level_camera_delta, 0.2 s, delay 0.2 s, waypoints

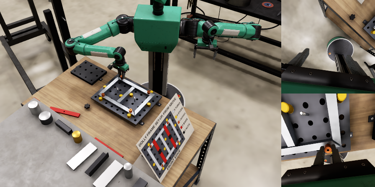R -170 1319 1387, 0 100 -1, -80 0 60, 21. L 372 1080 1301, 0 100 0, -99 0 16, 110. Base. Camera 1411, -2 74 68, 100 3 0

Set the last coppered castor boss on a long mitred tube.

R499512500500500499479 L500500500501500499500 B500500500
